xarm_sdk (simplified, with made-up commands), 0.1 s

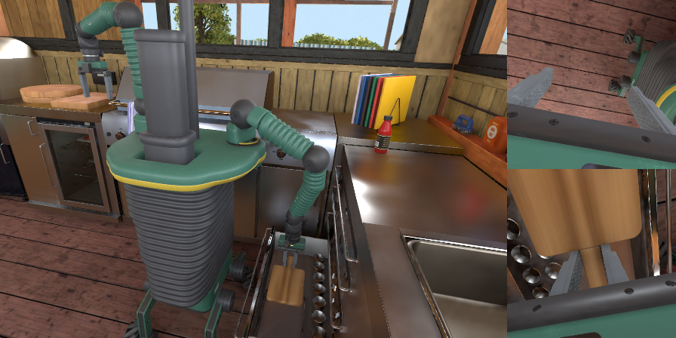R 53 -424 256, 0 0 -100, -2 100 0, 30. L 135 499 925, 0 0 -100, 0 -100 0, 110. Base. Camera -933 -470 1154, 89 21 -41, 24 -97 3
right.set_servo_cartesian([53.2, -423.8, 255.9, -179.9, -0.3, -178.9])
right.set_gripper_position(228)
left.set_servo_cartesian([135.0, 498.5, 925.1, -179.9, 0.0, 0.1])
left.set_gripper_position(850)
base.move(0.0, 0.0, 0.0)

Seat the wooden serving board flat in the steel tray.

right.set_servo_cartesian([52.4, -423.7, 237.6, -179.9, -0.6, -178.9])
right.set_gripper_position(4)
left.set_servo_cartesian([135.3, 498.7, 906.5, -180.0, 0.1, 0.0])
base.move(0.0, 0.1, 0.0)
